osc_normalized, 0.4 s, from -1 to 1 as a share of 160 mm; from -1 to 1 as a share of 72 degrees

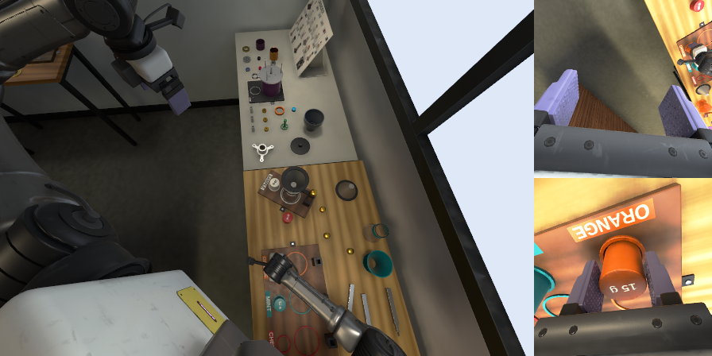R 203 -11 50, 0 -1 -100, 79 62 0, 48. L 313 410 622, 0 0 -100, 0 -100 0, 94. Base. Head 40 69. Camera 203 36 962, 28 23 -93, 64 -77 0

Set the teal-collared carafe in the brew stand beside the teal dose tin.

[-0.001, 0.001, 0.022, 0.000, 0.000, 0.000, -0.24, 0.000, 0.000, 0.000, 0.000, 0.000, 0.000, -1.00, 0.000, 0.000, 0.000, 0.000, 0.000]
